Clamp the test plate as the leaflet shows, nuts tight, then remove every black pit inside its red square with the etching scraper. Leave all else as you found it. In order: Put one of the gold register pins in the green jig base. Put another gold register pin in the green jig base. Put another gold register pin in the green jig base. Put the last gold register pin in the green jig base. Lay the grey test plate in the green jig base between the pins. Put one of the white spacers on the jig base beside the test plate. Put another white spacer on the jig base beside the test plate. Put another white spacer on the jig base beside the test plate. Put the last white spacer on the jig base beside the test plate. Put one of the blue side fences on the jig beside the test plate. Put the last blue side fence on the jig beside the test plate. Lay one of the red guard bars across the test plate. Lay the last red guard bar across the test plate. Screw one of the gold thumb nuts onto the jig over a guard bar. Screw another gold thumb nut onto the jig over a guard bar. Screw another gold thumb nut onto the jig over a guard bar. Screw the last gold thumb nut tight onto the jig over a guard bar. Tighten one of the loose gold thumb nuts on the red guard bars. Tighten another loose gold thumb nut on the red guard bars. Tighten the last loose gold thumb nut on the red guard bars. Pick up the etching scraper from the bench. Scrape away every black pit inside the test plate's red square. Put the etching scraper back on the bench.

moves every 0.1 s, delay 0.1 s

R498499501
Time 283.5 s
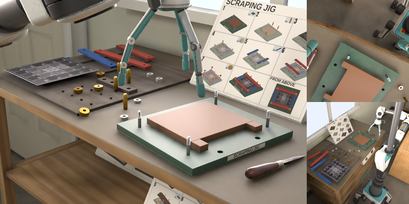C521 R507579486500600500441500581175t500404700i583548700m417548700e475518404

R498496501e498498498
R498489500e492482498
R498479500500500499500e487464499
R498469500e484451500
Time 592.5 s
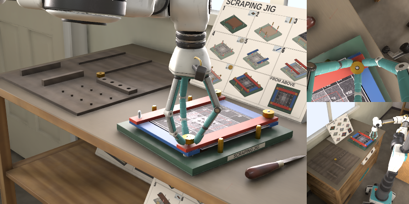C521 R518613488500600500415500553020t500482699i515507699m486508699e477520408

R499499499500577500500
R499499499500577501500
R499499498500577501500
R498499498500577500500e499502499
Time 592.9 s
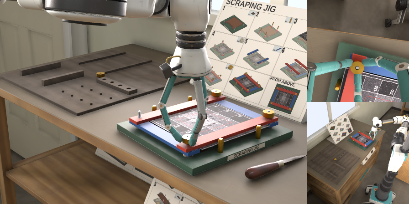C521 R518613488500600500484500599020t500482699i515507699m486508699e477520408

R498499498500577500500
R498498498500577500500
R498498498500576501500
R497498499500576501500e500501500
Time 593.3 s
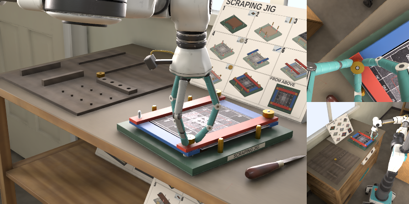C521 R518613488500600501564500577020t500483699i515508699m486508699e477520407

R497498499500576501500
R497498499500577500500i479485491m518482491
R497498499500577500500e500502500
R497498500500577500500
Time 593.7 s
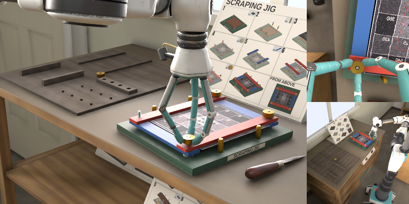C521 R518613488500600500600500503020t500482699i515508699m486508699e477521407

R497498500500577500500
R497498500500576501500
R497497500500576501500e500502500
R497497500500576500500
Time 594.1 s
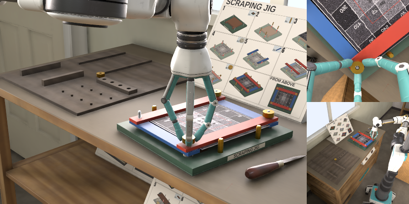C521 R518613488500600500569500427020t500482699i515508699m486508699e477521407

R497497501500564500500
R497497501500542500500
hold
hold
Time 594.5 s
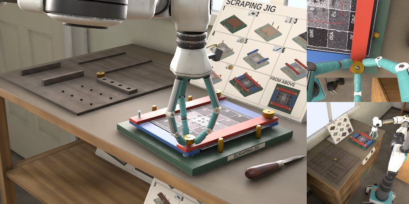C521 R518613488500600500519500402020t500482699i515508699m486508699e477521407

hold
hold
R498498500500500500500
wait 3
R498498500
